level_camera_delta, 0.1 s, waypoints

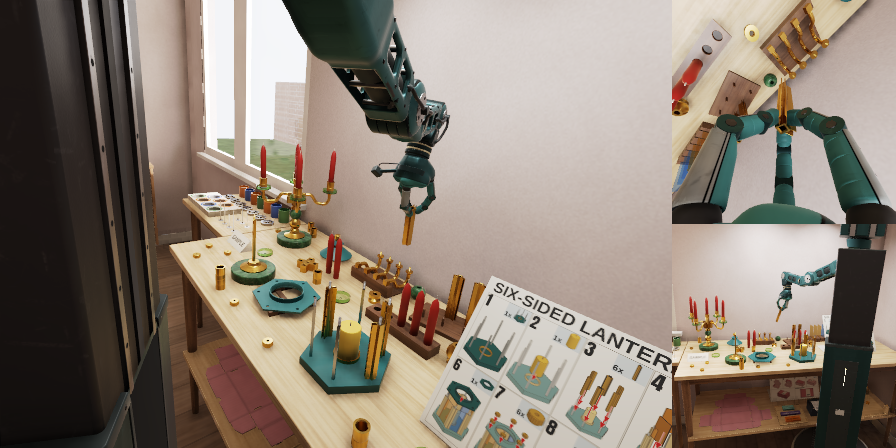R 224 246 886, 17 92 35, 53 -39 76, 8, tips 0 -13 152, 8 5 151, -12 7 151. Base. Camera 544, 3 33 95, 100 -9 0

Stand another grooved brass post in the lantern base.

R491492508510533511499t500520488i480483484m521483485 B500500500
